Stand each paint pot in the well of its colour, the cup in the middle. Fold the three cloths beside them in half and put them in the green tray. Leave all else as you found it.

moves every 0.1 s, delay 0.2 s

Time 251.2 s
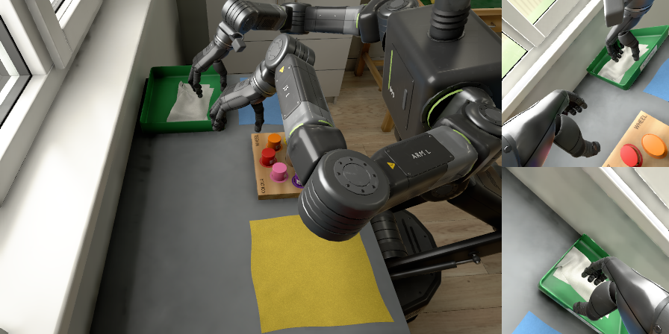C548 R476647465508600501402508482058t514512625i523586627m503584627r487585622l471583611e539625527 L497633408500600500596500472069t515496624i521411625m504411625r488411622l472409608e534591322

R514492529499495503500l501506498
R512493524499496502500
R510494519500497502500
R506496510500498502500
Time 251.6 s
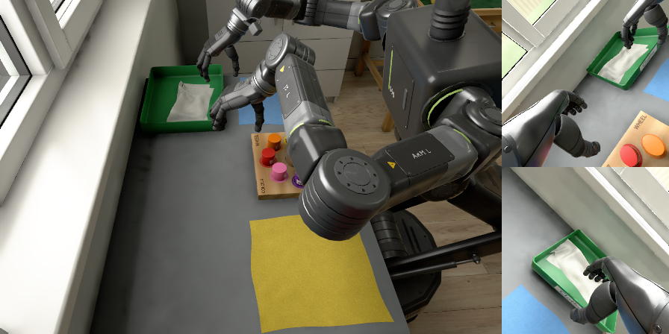C548 R482644479501600499403501474070t515504624i521589626m504589626r487590622l473589609e554623541 L497633408500600500596500472069t515496624i521411625m504411625r488411622l472409608e534591322

hold
hold
hold
hold
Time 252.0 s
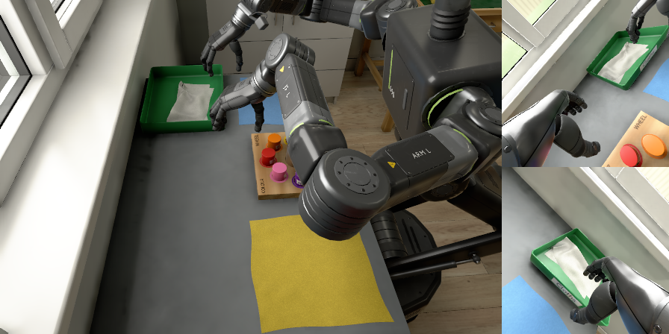C548 R483643482499600499404499472070t515504624i521589626m504589626r487590622l473589609e557622544 L497633408500600500596500472069t515496624i521411625m504411625r488411622l472409608e534591322

R507499504t500503500i500499500m500497500r500498500l499499500 L505500507t500497500i500503500m500503500r500502500l500503501
R513500508500501500500t500504500i500497500m500496500r500496500 L508502515500499500500t500495500m500501500r500503500
R518500512 L511504522t501484500i500508500m500504500r500503500
R521501513t500503500i500500499m500499500 L513504525500499500500t500497500i500502500m500501500
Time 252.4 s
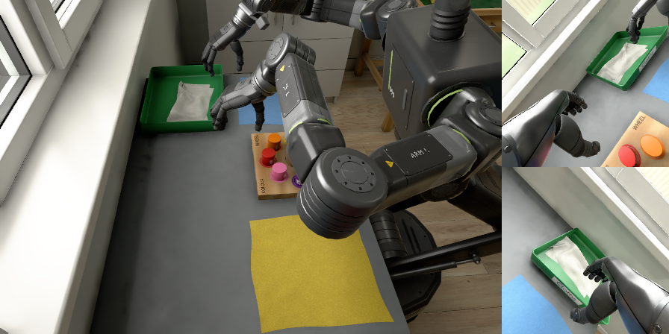C548 R485643484499600499404499473066t515506624i521588626m504587626r488588622l473586610e560622545 L498633411500600500596500473065t515493624i521413625m504413625r488412622l472411609e532590325

R523501515500501499500t500512500i500496500m500497500 L515505529500499500500t500502500m500502500
R526501517t500502500i500499500m500499500 L516506533500498500500
R528501518500501500500t500498500m500500499 L517507536t500504500e487496539
R531501520500501500500m500501500 L518507537500498500500
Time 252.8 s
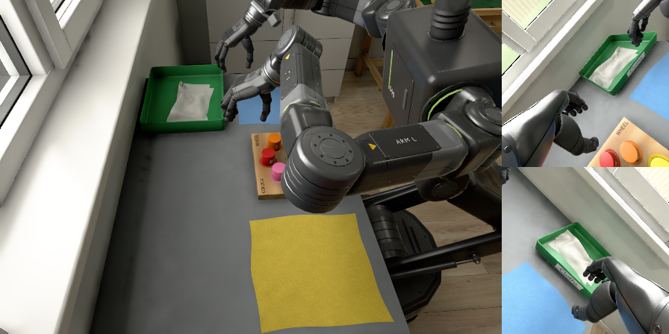C548 R493644489500600499403500474056t515513625i521585625m504584626r488586622l473585610e567619550 L503636421500600500597500474059t515489625i521416625m504414625r488414622l472412609e528590333

R532502520500502500500m500501500 L519507539t500501500
R532503520 L520508539500498500500
R532505519500501499500 L522511538
R532508518500501499500 L524515535500498500500
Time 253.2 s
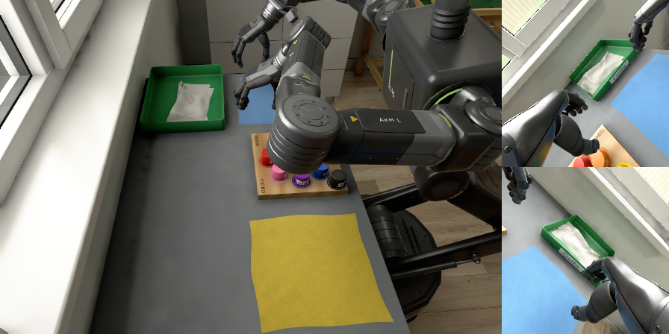C548 R506646498500600499403499476061t515509625i521585626m504585625r487586622l473585610e584611556 L510639437500600499597500476061t515492625i521415625m504415625r488414622l472412609e523589350

R532513516e543466499 L525520531e498507541
R529516513500501500500e538472496 L524522527501499500500
R523520510500502500500e526478495 L520526520500499500500
R517524507 L515529514500499500500e500526522
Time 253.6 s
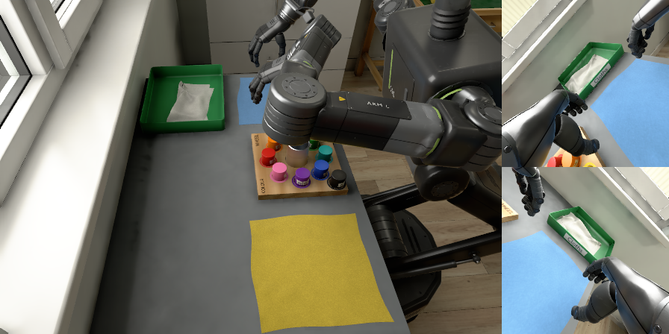C548 R520651506500600499403500477061t515509625i521585626m504585625r487586622l473585610e607593557 L521648453500600499598499479061t515492625i521415625m504415625r488414622l472412609e521593372

R511525503 L509531507e499539511
R505524501 L505530503e500544505
R502521500 L502526500e501534502
R502517500 L501520500e502525501
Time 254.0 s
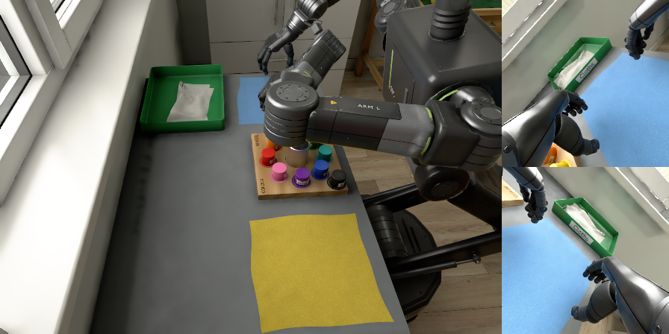C548 R525662508500600499402500479061t515509625i521585626m504585625r488586622l473585610e610590557 L525660457501600499598499480061t515492625i521415625m504415625r488414622l472412609e521607378

R502509499 L501510500e502515500
R501502499 L501503499
hold
hold
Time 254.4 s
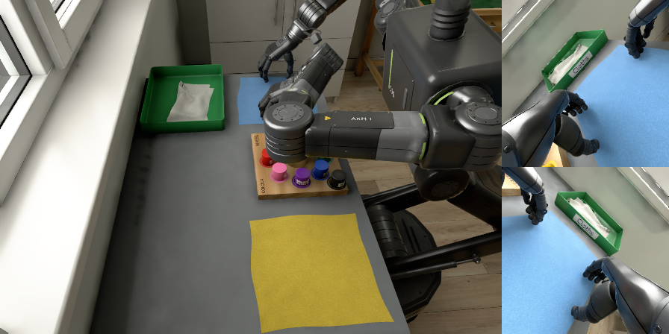C548 R525667508501600499402500479061t515509625i521585626m504585625r488586622l473585610e609591557 L525666458501600499598499480061t515492625i521415625m504415625r488414622l472412609e522614378

L501499499
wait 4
R500498498
hold
hold
hold
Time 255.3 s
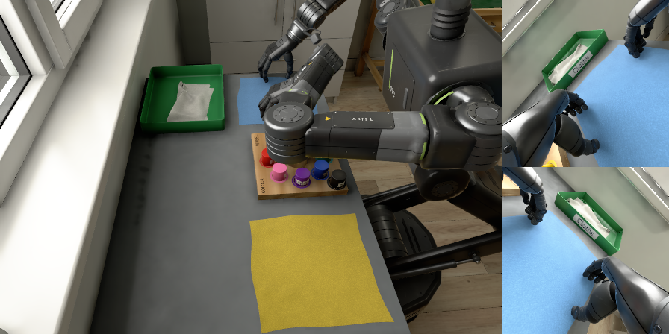C548 R525666508501600499402500479061t515509625i521585626m504585625r487586622l473585610e609591557 L525666457501600499598499480061t515492625i521415625m504415625r488414622l472412609e522614378

R502500499501500500500 L501501499501500500500
R502501498 L500502498e501511498
R502502498 L500503498e501515498
R501502498 L501502498e502513499
hold
